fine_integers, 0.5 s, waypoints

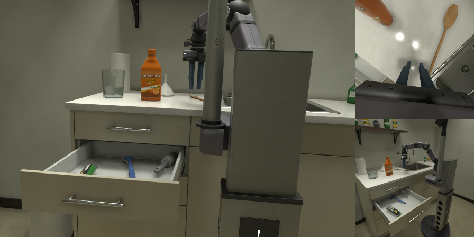R 482 229 372, 5 3 -100, 56 -83 1, 30. Camera -925 155 492, 98 10 -19, 11 -99 4
48217,22944,37175,-29915,-9212,-842,2977

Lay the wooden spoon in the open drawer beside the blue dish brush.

58402,19191,35608,-30328,-7319,-1190,2977
